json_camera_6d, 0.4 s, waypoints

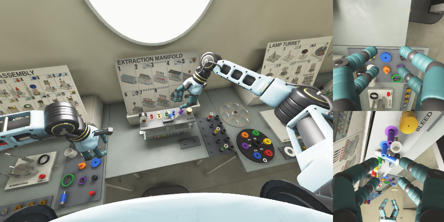R 72 -41 618, -45 67 59, 54 73 -42, 30, tips 18 -22 131, 19 24 131, -19 24 131, -19 -23 131. L -266 146 505, 0 57 82, 21 80 -55, 32, tips 19 24 131, 19 -24 131, -19 -24 131, -19 23 131. Base. Head -5 55. Camera 718, 0 -57 -82
{"right": {"position": [0.072, -0.041, 0.618], "rotation": [0.711, -0.128, 0.692, 0.539, 0.732, -0.418], "gripper": 0.030, "thumb": [0.018, -0.022, 0.131], "index": [0.019, 0.024, 0.131], "middle": [-0.019, 0.024, 0.131], "ring": [-0.019, -0.023, 0.131]}, "left": {"position": [-0.266, 0.146, 0.505], "rotation": [0.977, -0.175, 0.118, 0.211, 0.805, -0.555], "gripper": 0.032, "thumb": [0.019, 0.024, 0.131], "index": [0.019, -0.024, 0.131], "middle": [-0.019, -0.024, 0.131], "ring": [-0.019, 0.023, 0.131]}, "base": [0.000, 0.000, 0.000], "head": [-0.089, 0.961]}

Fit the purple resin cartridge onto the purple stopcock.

{"right": {"position": [0.097, -0.039, 0.627], "rotation": [0.459, -0.068, 0.886, 0.678, 0.672, -0.299], "gripper": 0.025, "thumb": [0.018, -0.021, 0.131], "index": [0.019, 0.022, 0.132], "middle": [-0.019, 0.021, 0.131], "ring": [-0.019, -0.021, 0.131]}, "left": {"position": [-0.266, 0.146, 0.505], "rotation": [0.977, -0.175, 0.117, 0.211, 0.805, -0.555], "gripper": 0.032, "thumb": [0.019, 0.024, 0.131], "index": [0.019, -0.024, 0.131], "middle": [-0.019, -0.023, 0.131], "ring": [-0.019, 0.024, 0.131]}, "base": [0.000, 0.000, 0.000], "head": [-0.092, 0.960]}
